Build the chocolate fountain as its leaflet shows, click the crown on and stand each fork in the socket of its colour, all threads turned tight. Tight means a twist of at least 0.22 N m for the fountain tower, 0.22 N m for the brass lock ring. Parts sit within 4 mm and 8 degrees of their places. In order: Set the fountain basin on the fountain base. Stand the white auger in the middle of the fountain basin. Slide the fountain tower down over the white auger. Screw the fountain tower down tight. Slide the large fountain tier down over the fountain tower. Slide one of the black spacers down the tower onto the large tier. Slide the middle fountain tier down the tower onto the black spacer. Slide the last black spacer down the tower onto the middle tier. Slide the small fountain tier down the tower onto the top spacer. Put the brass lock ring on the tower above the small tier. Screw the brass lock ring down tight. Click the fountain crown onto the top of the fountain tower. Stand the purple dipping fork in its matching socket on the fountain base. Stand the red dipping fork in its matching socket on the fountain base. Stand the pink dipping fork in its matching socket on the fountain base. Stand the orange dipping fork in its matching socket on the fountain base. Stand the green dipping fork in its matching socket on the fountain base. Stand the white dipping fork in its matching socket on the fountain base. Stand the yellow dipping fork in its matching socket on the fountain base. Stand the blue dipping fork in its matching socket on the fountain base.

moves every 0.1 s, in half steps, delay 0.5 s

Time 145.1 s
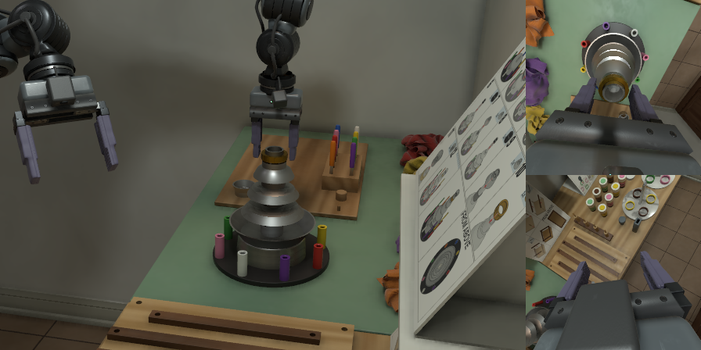C523 R442594469531577444412500452094e339556477 L513625567500600500400500495059e530518628

L500500500500392500500e496520506
L500502500500392500500
L500500500500390500500
L500500500500390500500e498508501
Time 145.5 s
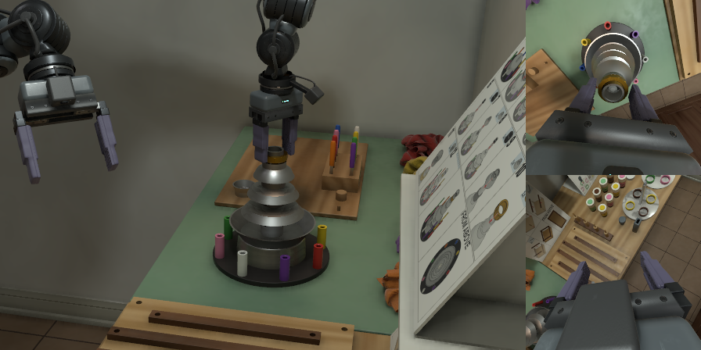C523 R442594469531577444412500452094e339555477 L513625567500600500430500429059e530522630

L499500498501392502500e501494493
L499500498501392502500
L500500500500392500500e499500498
L499500503500390500500e501494497
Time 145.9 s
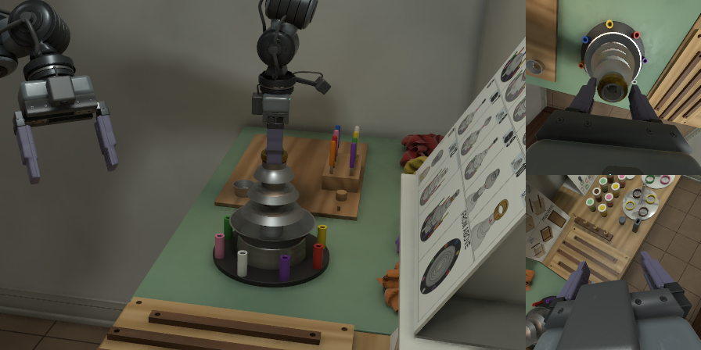C523 R442594469531577444412500452094e339555477 L513625567500600499507499400059e529527633

L502498499500390500500e500500500
L500500500501392502500e500498496
L500500500500392500500
L500500500500392500500e498506501
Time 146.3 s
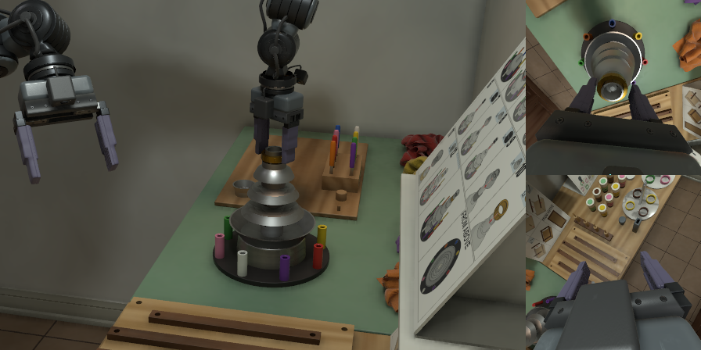C523 R442594469531577444412500452094e339556477 L513625567500600500579500439059e529529633

L498502501501394502486e501496497
L502500499500410500500
L500500500500430500500
L498500501500462500500
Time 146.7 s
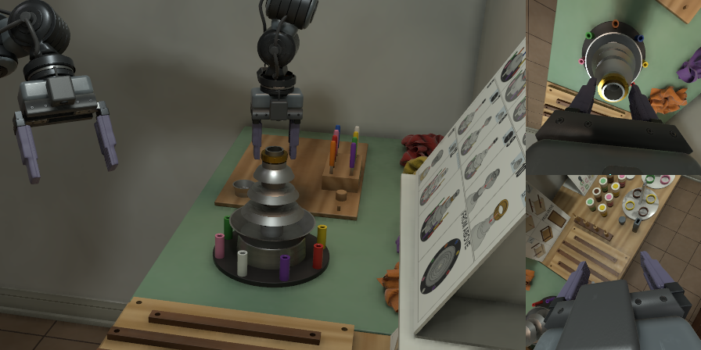C523 R442594469531577443412500452094e339555477 L513625567500600500596500529059e529528633

L497500499500494500500
L497500499500528500500e502490495
L497500499500558500500
L499500498500584500500
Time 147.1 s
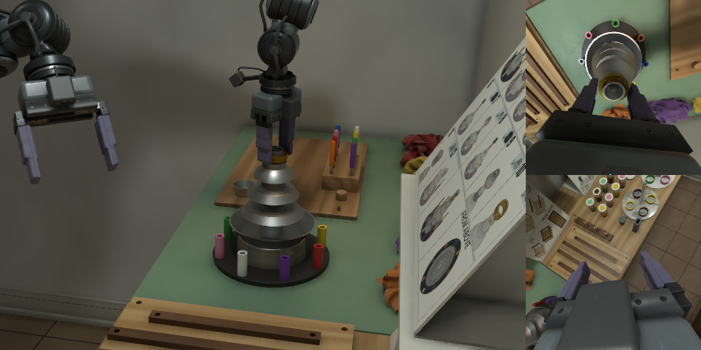C523 R442594469531577444412500452094e339555477 L513625567500600500560500580050e529529633

L499500498500602500500e505480491
L500500500500608500500
L500500500500608500500
L500500500500608500500e504474489
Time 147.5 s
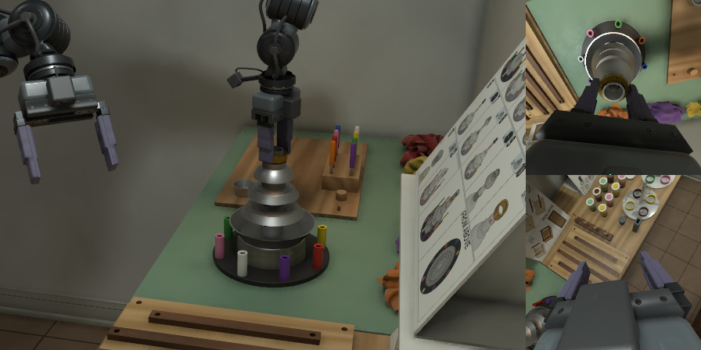C523 R442594469531577444412500452094e339555477 L513625568500600500564500577050e529529633

L500500500500610500500
L501500502500610500500
L503500501500608500500e502474486
L503500501499608498500
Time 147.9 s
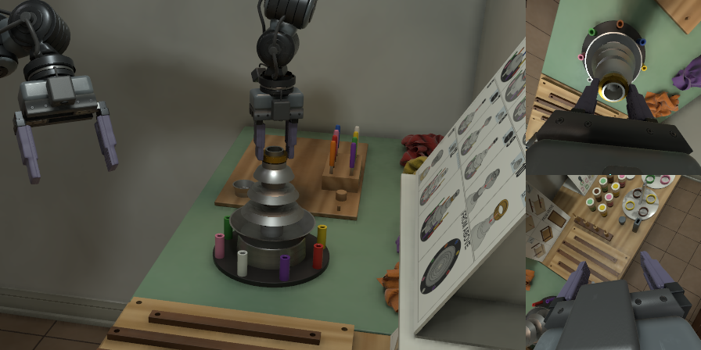C523 R442594469531577443412500452094e339556477 L513625567500600500600500500049e530524631

L503500501499608498500
L504500500499608498500e500472480
L504500498499610498500
L504500498499610498500
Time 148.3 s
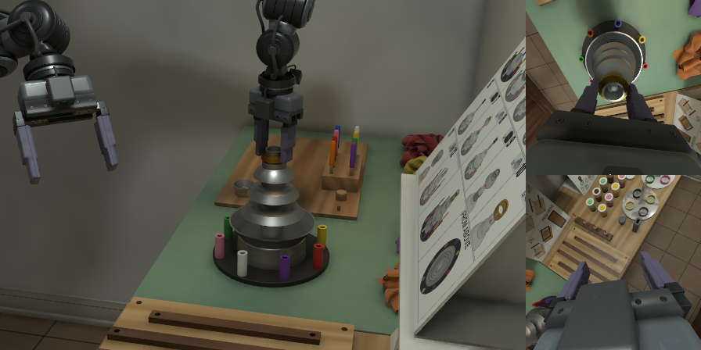C523 R442594469531577444412500452094e339555477 L512625567499600500566500425049e530518628

L504500498499608498500e499492494
L504500498499608498500e499498498
L505500496499610498500e500502500
L503500496498608501500
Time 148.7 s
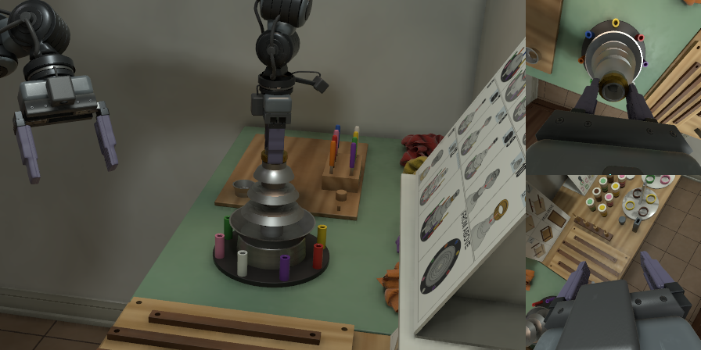C523 R442594469531577444412500452094e339555477 L512625568499600500488500401049e530512624

L503500496498608501500e500500504
L503498496497610499500e500502504
Re500498500 L502498495497610499500e500504504
L500498496500608500500
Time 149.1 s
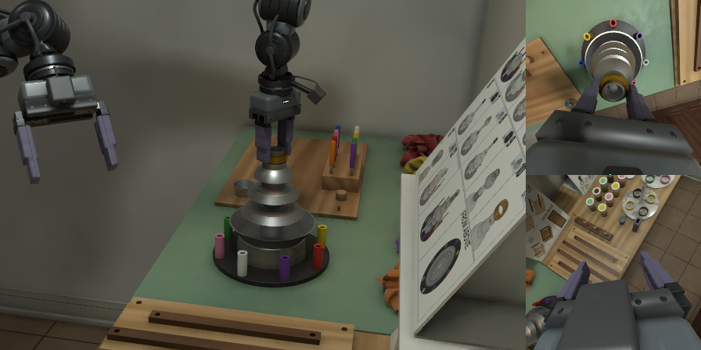C523 R442594469531577444412500452094e339555477 L512625568500600501424500435049e530511623

L500498496500608500500e500500500
L500500496498608501500
L500500496498606501500e501502506
L498500496498592501500
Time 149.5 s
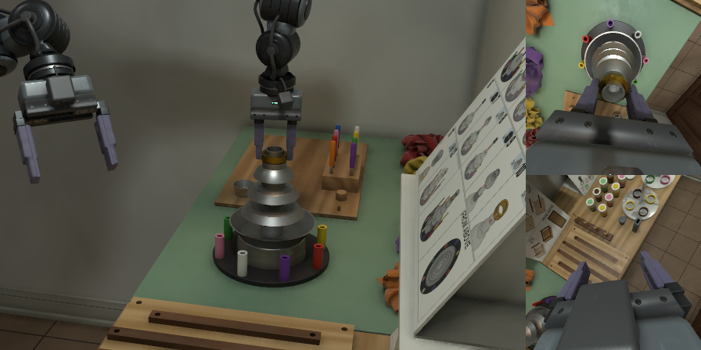C523 R442594469531577443412500452094e339555477 L513626568500600500403500525049e530511624

L498498496498570501500
L499498498500538500500
L499498498500512500500
hold
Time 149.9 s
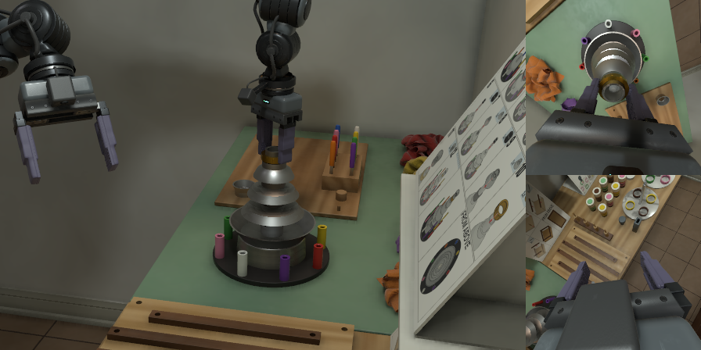C523 R442594469531577444412500452094e339556477 L513626568500600500453500588049e530511623

hold
L499498498500498500510
L499498498500494500500
L499498498500470500500
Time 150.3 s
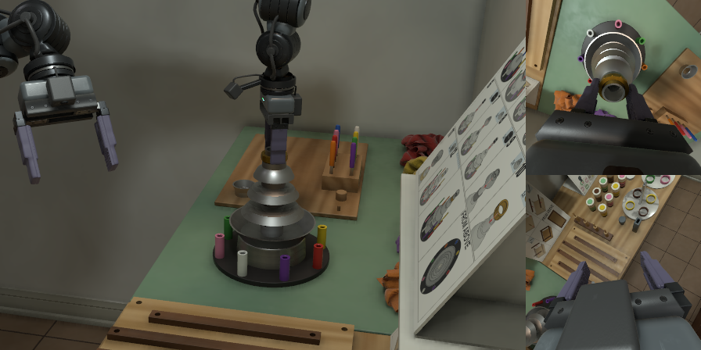C523 R442594469531577444412500452094e339556477 L513626568500600500484500599049e530509622

L499498498500442500500
L498502501500416500500
L500502500500400500500
L501500502500394500500
L500500500500392500500
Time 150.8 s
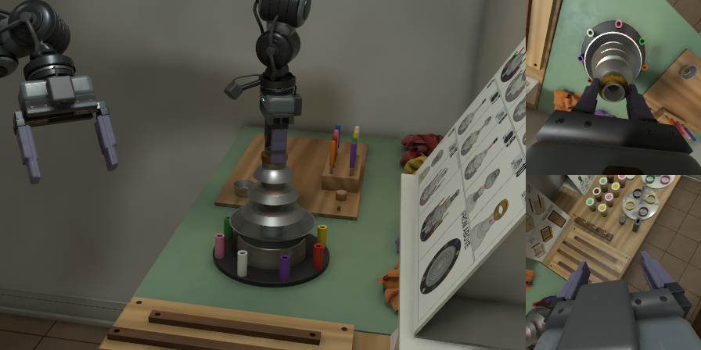C523 R442594469531577444412500452094e339556477 L513625567500600500474500597059e530510623

L500500500500390500500
L500500500500390500500
L500500500500392500500
L500502500500390500500e497520508
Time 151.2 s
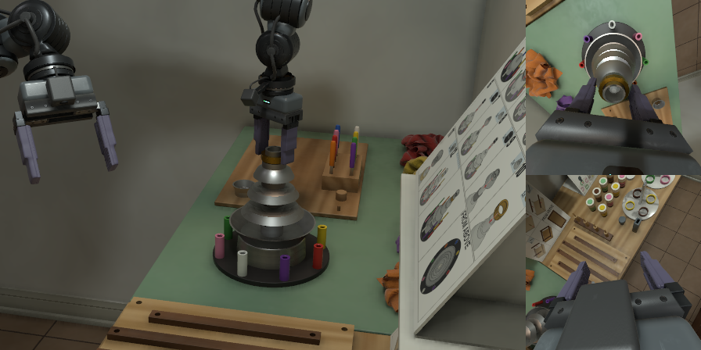C523 R442594469531577444412500452094e339556477 L513626567500600500423500564059e530514625

L500500500500392500500
L500500500500392500500
L500500500500390500500
L500500500500392500500
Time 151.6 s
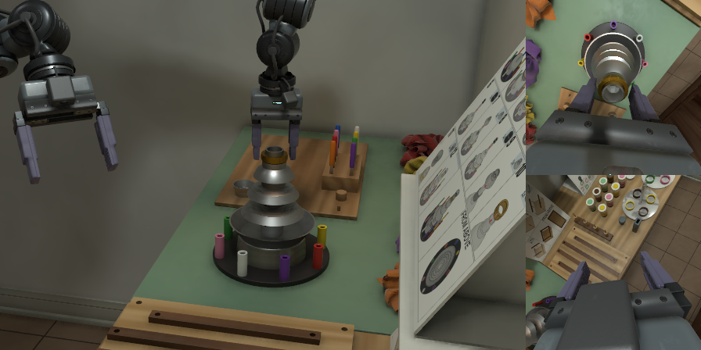C523 R442594469531577444412500452094e339556477 L513625567500600500404500474059e530522630

L500500500500392500500e495516504
L500500500502390499500e500498496
L500500500500392500500e501496497
L500500500500392500500e500502500
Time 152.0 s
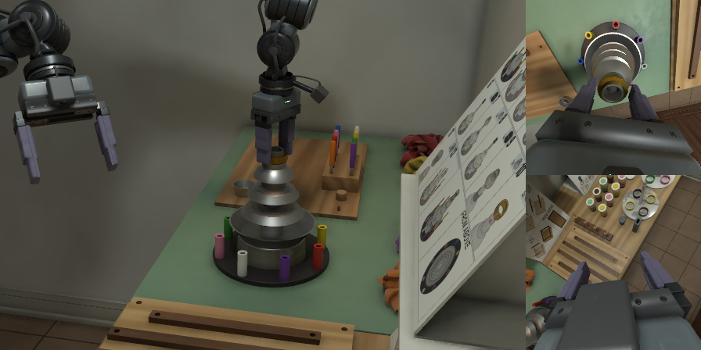C523 R442594469531577444412500452094e339556477 L513626567500600500447500415059e529525632

L500500500501390502500e500498496
L499500498500390500500
L500500500500392500500e500500500
L499502503500392500500e502494499
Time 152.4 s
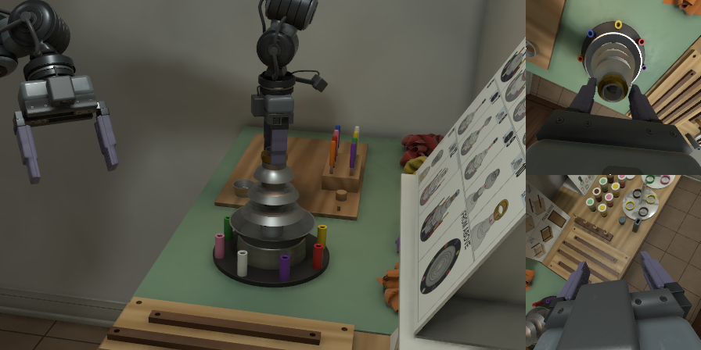C523 R442594469531577443412500452094e339555477 L513625567500600500528500404059e529528633

L502498499500390500500
L499500498501390502500e500500500
L500502500500392500500e501496497
L502500499500394500486
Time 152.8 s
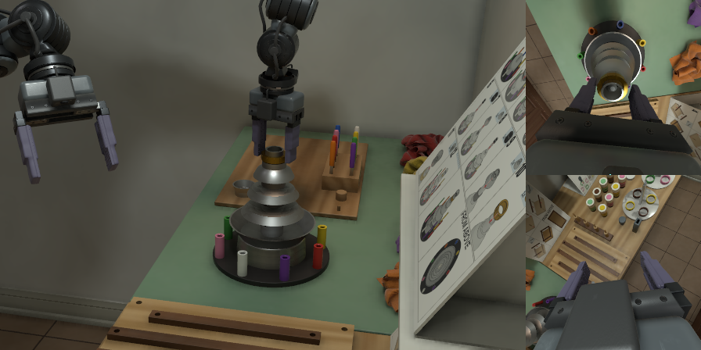C523 R442594469531577444412500452094e339556477 L512626568500600500594500467059e529529633

L498500501500410500500
L500500500500432500500
L500500500500464500500
L498500501500494500500
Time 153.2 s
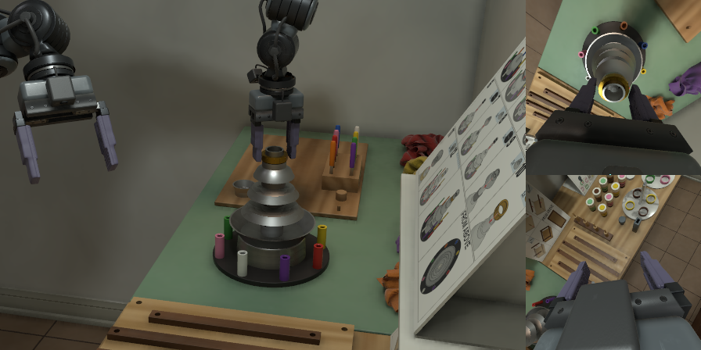C523 R442594469531577444412500452094e339556477 L513626567500600500587500549059e529529633

L497500499500528500500e503488496
L497500499500558500500
L497500499500582500500
L498500501501600502500
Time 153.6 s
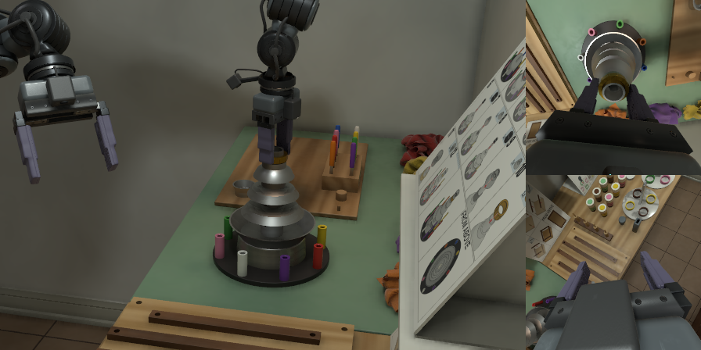C523 R442594469531577444412500452094e339556477 L513626568500600500552500586051e528532634

L500500500501608502500e506478493
L500500500500608500500
L500500500500610500500e505476491
L500500500500610500500
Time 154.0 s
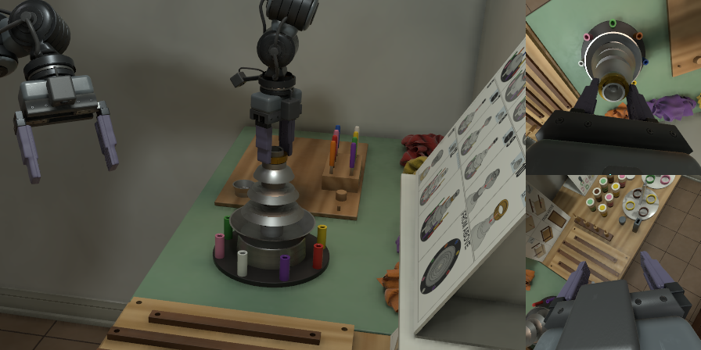C523 R442594469531577444412500452094e339555477 L513626567501600500575500566050e528530633

L501500502500608500500
L503500501500608500500e503474488
L503500501500610500500
L503500501499610498500
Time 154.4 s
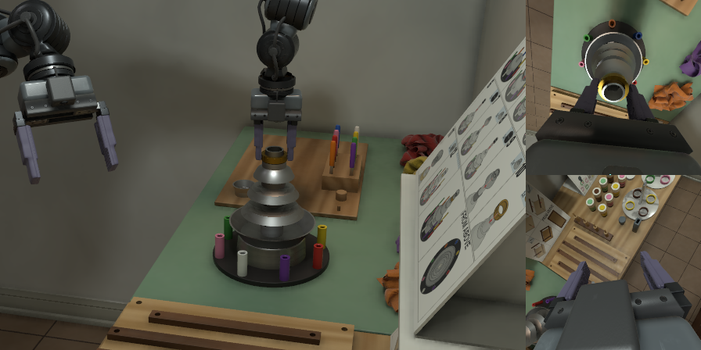C523 R442594469531577444412500452094e339555477 L512626567500600500598500479050e529525631

L504500498499608498500e501474484
L504500498499608498500
L504500498499610498500
L504500498500608500500e499474485
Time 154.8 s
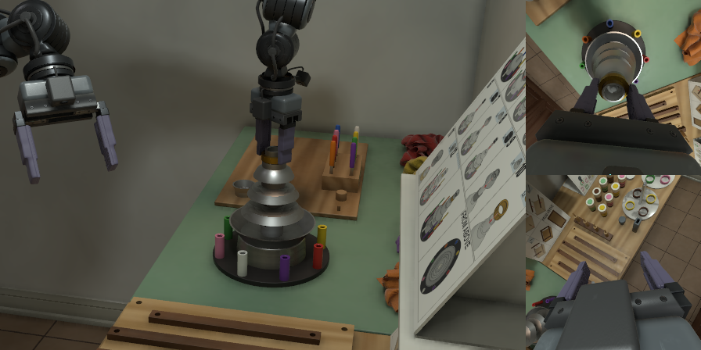C523 R442594469531577444412500452094e339555477 L512626567499600500549500413050e530519628

L504500498500608500500
L503500496497610499500e499492494
L503500496497610499500e500500500
L503500496497608499500e500500500
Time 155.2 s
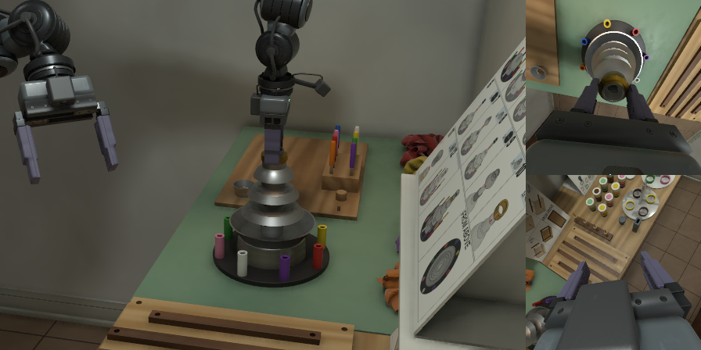C523 R442594469531577444412500452094e339555477 L512626568500600500467500406050e530514625

Re501496497 L502500495498608501500e501502502
L502500495498608501500e499502498
L500500496498610501500e499500498
L500500496498610501500e500500500
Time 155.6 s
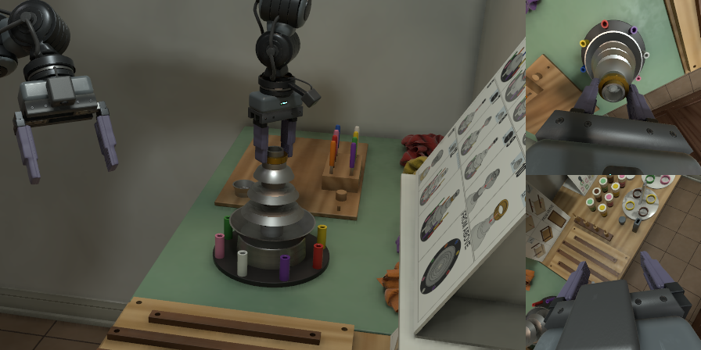C523 R442594469531577444412500452094e339555477 L512626568500600500412500453051e530511623

Re500500500 L500500496498608501500e501508506
L500500496498606501500
L498500496498590501500e498494492
L498500496500570500500
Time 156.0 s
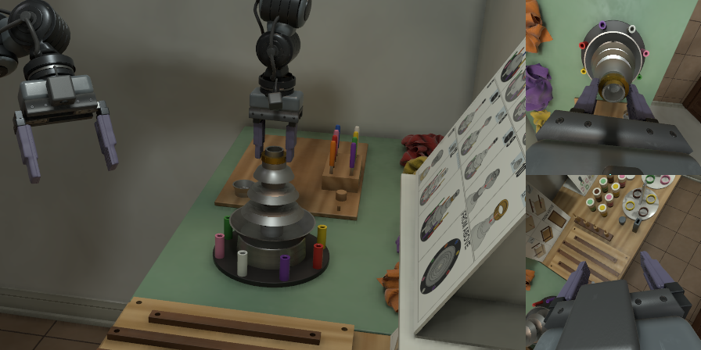C523 R442594469531577444412500452094e339555477 L513626568500600501410500544051e530511623

L498500496500540500500
hold
hold
L499500498498498501510
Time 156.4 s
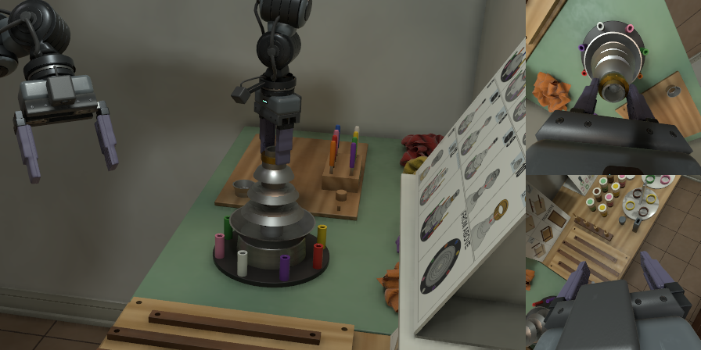C523 R442594469531577444412500452094e339555477 L513626568500600500467500594050e530511623

L499500498498492501509
L499500498500470500500
L499500498500444500500
L499500498500418500500
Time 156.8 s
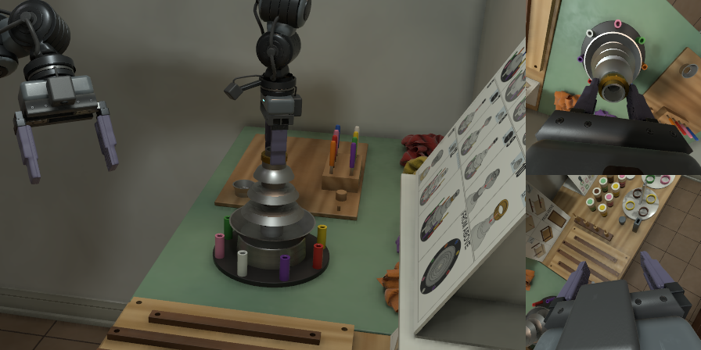C523 R442594469531577444412500452094e339555477 L513626568500600500484500599050e530510622

L500500500500400500500
L500500500500394500500
L500500500500392500500
L500500500500392500500e499520512
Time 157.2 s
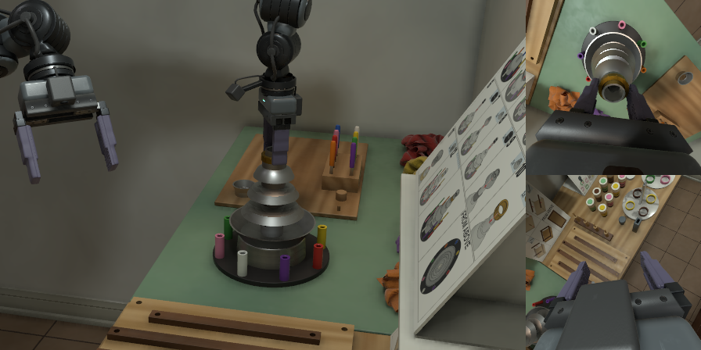C523 R442594469531577444412500452094e339555477 L513626567500600500462500593060e530511623

L500500500500394500500
L500500500500394500500
L500502500502392499500
L500500500500394500500
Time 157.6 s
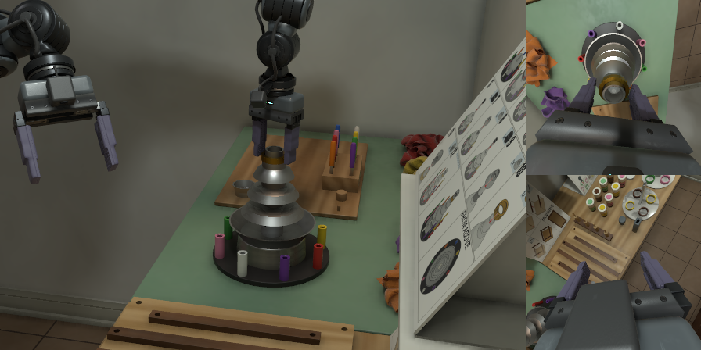C523 R442594469531577444412500452094e339555477 L513626567500600500412500547059e530516626

L498500501500394500500
L501500502500392500500e496520506
L499500498500392500500
L500500500500394500500
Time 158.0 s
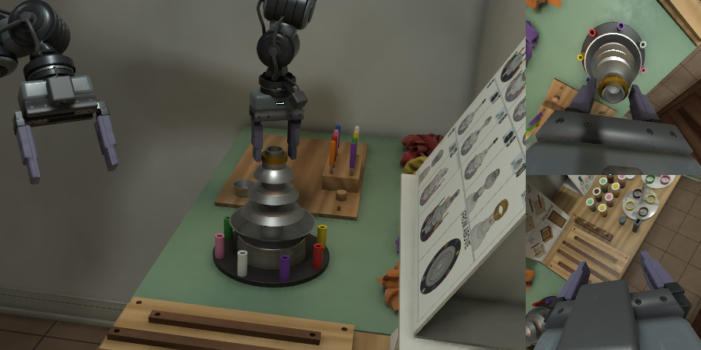C523 R442594469531577444412500452094e339555477 L513626567500600500410500456059e530523630

L500500500500394500500e496516506
L500500500501394502500e501496497
L500500500500392500500
L500500500500392500500e500498496
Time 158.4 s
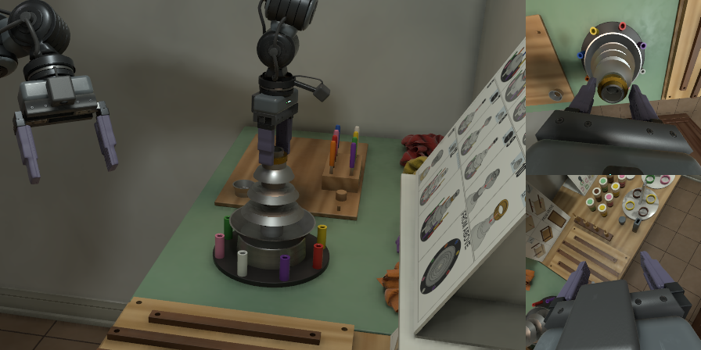C523 R442594469531577444412500452094e339555477 L513626567500600500472500404059e529527632

L498502501501394502500e502492495
L501498497500394500500
L500500500500392500500e499500498
L500502500500392500500
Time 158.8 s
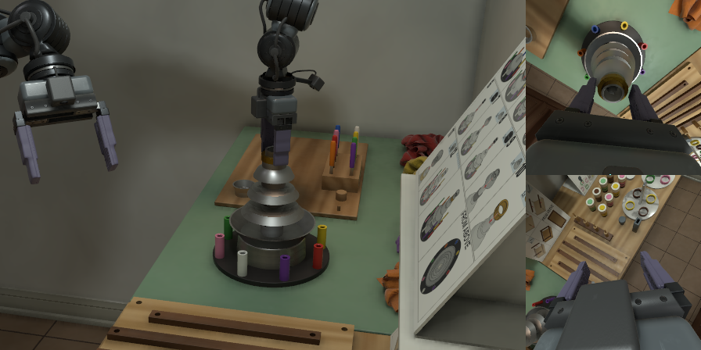C523 R442594469531577443412500452094e339555477 L513626567500600500552500414059e529529633

L502500499500392500500e500500500
L498500501501392502500e502494499
L500498500500396500482
L500500500500412500500e497510504
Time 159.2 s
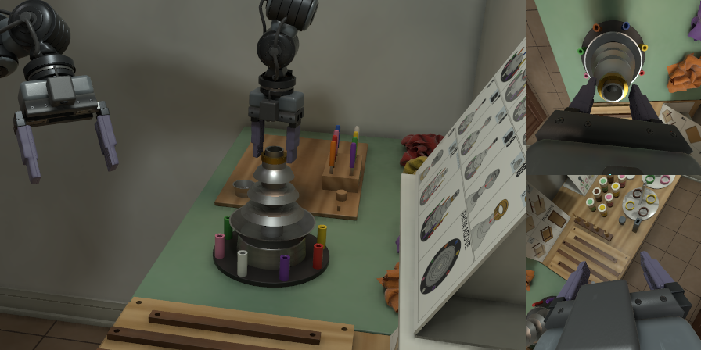C523 R442594469531577444412500452094e339556477 L512626567500600500596500470059e529529633

L500502500500432500500
L502500499500464500500
hold
hold
